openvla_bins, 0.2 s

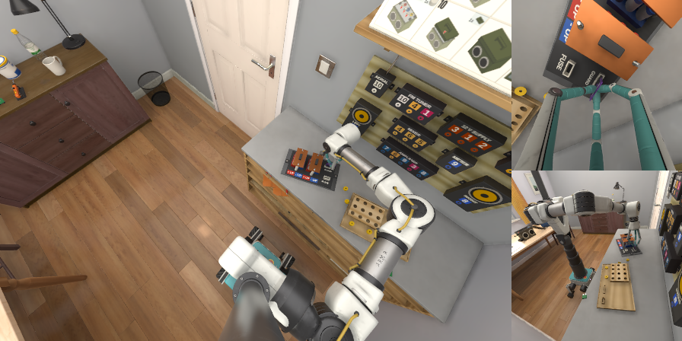R 407 -34 1089, 12 37 92, 31 -89 32, 0, tips 0 -7 199, 5 2 198, -5 2 198. Base. Camera 1046, 0 -40 -92

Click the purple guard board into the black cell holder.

129 128 129 127 120 132 35 128 128 128 128 128 128 128 128 128 128 128 128
